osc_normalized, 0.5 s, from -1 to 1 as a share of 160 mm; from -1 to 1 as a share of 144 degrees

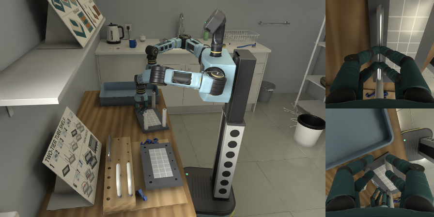R 445 -253 200, 0 0 -100, -98 18 0, 22, tips 18 -19 131, 19 19 131, -19 19 131, -19 -19 131. L 486 -22 83, 0 0 -100, -92 -39 0, 0, tips 19 6 131, 19 -6 131, -19 -7 131, -19 5 131. Base. Camera 247 1302 859, 6 -87 -49, -100 -9 2

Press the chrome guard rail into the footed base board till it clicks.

[-0.002, 0.000, 0.001, 0.000, 0.000, 0.000, 0.61, 0.000, 0.000, 0.000, 0.000, 0.000, 0.000, 0.000, 0.000, 0.000, 0.000, 0.000, 0.000, -0.007, -0.001, -0.084, 0.000, 0.000, 0.000, 1.00, 0.001, 0.012, 0.007, 0.000, -0.012, 0.007, 0.000, -0.013, 0.007, 0.000, 0.005, 0.007, 0.000, 0.000, 0.000]
